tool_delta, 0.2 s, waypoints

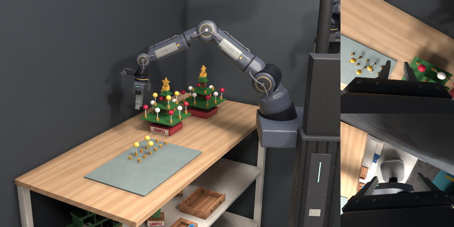R 769 602 2403, 0 100 0, 100 0 -8, 110. L -148 796 2224, -12 99 -4, 18 6 98, 37. Base. Camera 962, 0 35 94, 100 0 0

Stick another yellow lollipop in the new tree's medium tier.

R500500500500500500500 L479448510498500490500 B500500500
